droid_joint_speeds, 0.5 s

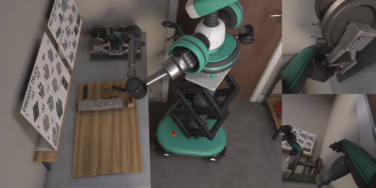R joints -29 34 -13 126 11 37 26, 363 -97 91, 70 69 -15, 29 -9 95, 96, tips 15 -12 123, 21 106 124, 4 106 125, -13 107 122, -28 104 102. L joints 51 55 -49 121 30 -67 -2, 552 203 96, 47 43 -77, -69 73 -2, 3, tips 15 -34 124, 16 -59 125, 7 -45 63, -10 -42 56, -22 -41 51. Torso joints 253. Base. Camera -365 1139 1299, 37 -48 -79, -80 -60 -1

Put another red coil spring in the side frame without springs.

[0.00, 0.00, 0.00, 0.00, 0.00, 0.00, 0.00, 0.00, 0.000, 0.000, 0.000, 0.000, 0.000, 0.000, 0.000, 0.000, 0.000, 0.000, 0.000, 0.000, 0.000, 0.000, 0.000, -0.01, -0.01, -0.01, -0.01, -0.02, 0.02, 0.00, 1.00, -0.002, 0.002, -0.001, 0.000, 0.000, 0.000, 0.000, 0.000, 0.000, 0.000, 0.000, 0.000, 0.000, 0.000, 0.000, 0.000, 0.000, 0.000, 0.000]
